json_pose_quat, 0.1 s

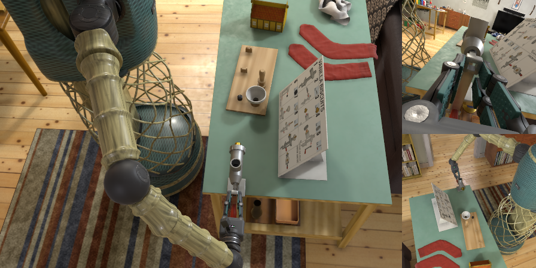R 511 -571 110, 1 99 -13, 100 -1 -2, 23. Base. Camera 568 -1109 1489, -12 50 -86, 99 9 -9
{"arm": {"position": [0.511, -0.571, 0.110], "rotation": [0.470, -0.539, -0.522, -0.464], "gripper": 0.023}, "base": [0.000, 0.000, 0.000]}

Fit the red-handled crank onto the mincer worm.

{"arm": {"position": [0.510, -0.565, 0.111], "rotation": [0.470, -0.539, -0.522, -0.465], "gripper": 0.000}}
